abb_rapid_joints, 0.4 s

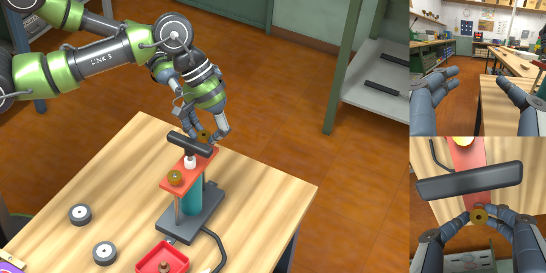R joints -26 23 81 -30 -77 -130, 617 -20 205, 0 0 -100, -91 41 0, 20, tips 0 -19 145, 12 18 146, -12 18 145. L joints 21 2 60 95 -82 -28, 581 199 150, 94 -34 0, -34 -94 1, 60, tips 0 39 146, 12 -38 146, -12 -38 147. Torso joints 836. Base. Camera 778 -795 1003, -14 69 -71, 98 20 0
T_ROB_R: MoveAbsJ [-25.8,22.8,80.6,-30.1,-76.7,-130.1], vmax, fine, tool0;
T_ROB_R: g_MoveTo 20.1;
T_ROB_R: Set_thumb [0.0,-18.9,144.7];
T_ROB_R: Set_index [11.5,18.5,145.7];
T_ROB_R: Set_middle [-11.5,18.1,145.4];
T_ROB_L: MoveAbsJ [21.0,1.9,60.1,94.5,-82.0,-28.1], vmax, fine, tool0;
T_ROB_L: g_MoveTo 59.8;
T_ROB_L: Set_thumb [0.0,38.9,145.8];
T_ROB_L: Set_index [11.5,-38.1,146.0];
T_ROB_L: Set_middle [-11.5,-38.0,146.9];
Set_torso [836.2];
Set_base [0.0,0.0,0.0];

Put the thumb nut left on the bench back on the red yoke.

T_ROB_R: MoveAbsJ [-25.9,22.6,79.6,-30.3,-75.8,-129.5], vmax, fine, tool0;
T_ROB_R: g_MoveTo 5.2;
T_ROB_R: Set_thumb [0.0,-5.7,140.0];
T_ROB_R: Set_index [11.5,6.0,141.0];
T_ROB_R: Set_middle [-11.5,7.6,141.9];
T_ROB_L: g_MoveTo 60.1;
T_ROB_L: Set_index [11.5,-38.4,146.1];
T_ROB_L: Set_middle [-11.5,-37.8,147.0];
Set_base [-0.1,0.1,0.0];
